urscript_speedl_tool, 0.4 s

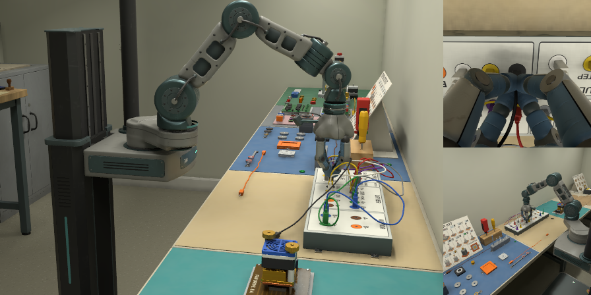R 303 435 1479, 1 100 0, 84 -1 55, 0, tips 0 -9 158, 8 0 157, 0 9 159, -11 0 158. Base. Camera 525, 0 24 97, 100 -1 0

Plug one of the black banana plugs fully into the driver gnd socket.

speedl(in_tool([0.000, 0.001, 0.032, 0.00, 0.00, 0.00]), a=5)
rq_move(255)
set_thumb([0.000, 0.000, 0.000])
set_index([0.000, 0.000, 0.000])
set_middle([0.000, 0.000, 0.000])
set_ring([0.000, 0.000, 0.000])
set_base([0.000, 0.000, 0.000])
